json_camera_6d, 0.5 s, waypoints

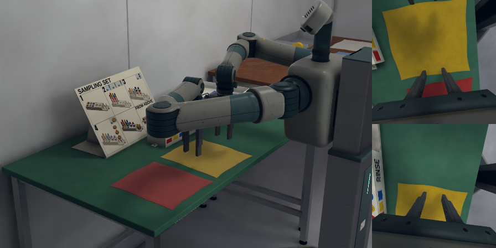R 156 43 2179, 0 93 36, 77 23 -59, 49. L 24 103 2035, 0 93 37, 78 23 -59, 49. Base. Camera 899, 1 -93 -36
{"right": {"position": [0.156, 0.043, 2.179], "rotation": [0.635, -0.278, 0.721, 0.772, 0.234, -0.590], "gripper": 0.049}, "left": {"position": [0.024, 0.103, 2.035], "rotation": [0.631, -0.284, 0.722, 0.775, 0.233, -0.587], "gripper": 0.049}, "base": [0.000, 0.000, 0.000]}

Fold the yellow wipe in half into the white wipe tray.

{"right": {"position": [0.151, 0.092, 2.201], "rotation": [0.630, -0.276, 0.726, 0.777, 0.235, -0.584], "gripper": 0.049}, "left": {"position": [0.022, 0.149, 2.052], "rotation": [0.631, -0.285, 0.721, 0.775, 0.233, -0.587], "gripper": 0.049}, "base": [0.000, 0.000, 0.000]}
